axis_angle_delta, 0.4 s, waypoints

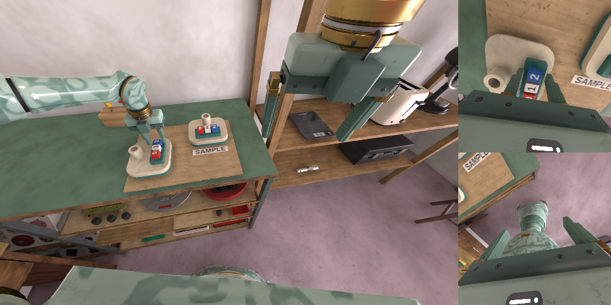R 334 -100 343, 0 0 -100, 0 -100 0, 110. L 533 316 86, 0 0 -100, 25 -97 0, 44. Base. Camera 144 6 507, 64 5 -77, 7 -100 0

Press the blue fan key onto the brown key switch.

right position: 0.0 0.0 0.0
left position: -0.6 -0.4 4.4; rotation: 0.87 0.27 0.41 0.1; gripper: 8.0
base: 0.0 0.0 0.0
